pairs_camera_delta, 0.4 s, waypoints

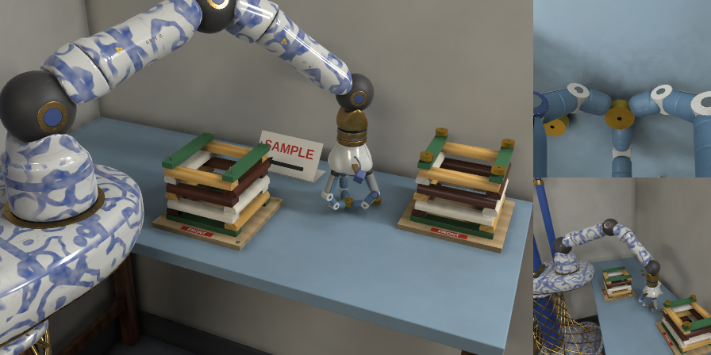R 170 60 1310, 0 89 46, -90 -20 38, 19, tips 0 -19 132, 14 8 132, -16 9 132. Base. Camera 1463, 0 -89 -46

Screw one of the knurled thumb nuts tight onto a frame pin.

position x=-80 y=-95 z=-82 rotation rx=+0.2 ry=-10.8 rz=-5.2 grip=-15 thumb thumb_x=+0 thumb_y=+3 thumb_z=-2 index index_x=-4 index_y=-2 index_z=-2 middle middle_x=+5 middle_y=-2 middle_z=-3 | base forward=+0 left=+0 turn_left=+0.0
